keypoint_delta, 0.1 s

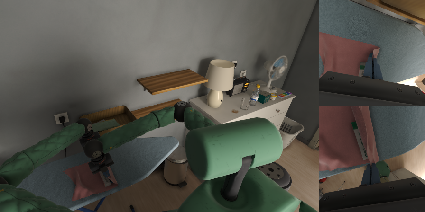R -241 896 729, 18 98 11, 84 -21 50, 2. L -341 897 899, 18 98 10, 84 -21 50, 2. Base. Camera 975, 2 53 85, 100 -4 0

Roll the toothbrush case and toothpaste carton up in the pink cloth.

R481509488513497510505498505 L482509489505498504513498509 B500500500
